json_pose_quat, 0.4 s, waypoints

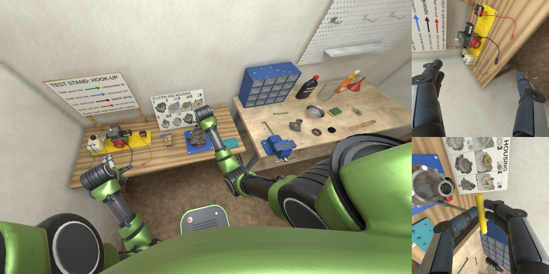R 676 -106 1140, 81 -6 -59, 59 -4 81, 7, tips 0 -11 145, 12 13 147, -12 14 146. L 425 385 1148, 69 33 -65, -58 -28 -76, 126, tips 0 75 145, 12 -74 147, -12 -74 147. Base. Head -12 58. Camera 100 -14 1834, 52 -11 -85, -21 -98 0
{"right": {"position": [0.676, -0.106, 1.140], "rotation": [0.334, 0.652, 0.607, 0.308], "gripper": 0.007, "thumb": [0.000, -0.011, 0.145], "index": [0.012, 0.013, 0.147], "middle": [-0.012, 0.014, 0.146]}, "left": {"position": [0.425, 0.385, 1.148], "rotation": [0.356, -0.768, 0.483, -0.224], "gripper": 0.126, "thumb": [0.000, 0.075, 0.145], "index": [0.012, -0.074, 0.147], "middle": [-0.012, -0.074, 0.147]}, "base": [0.000, 0.000, 0.000], "head": [-0.208, 1.014]}

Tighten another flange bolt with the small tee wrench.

{"right": {"position": [0.688, -0.107, 1.140], "rotation": [0.431, 0.844, 0.283, 0.145], "gripper": 0.000, "thumb": [0.000, 0.015, 0.129], "index": [0.012, -0.011, 0.135], "middle": [-0.012, -0.008, 0.136]}, "left": {"position": [0.426, 0.386, 1.147], "rotation": [0.355, -0.768, 0.483, -0.225]}}
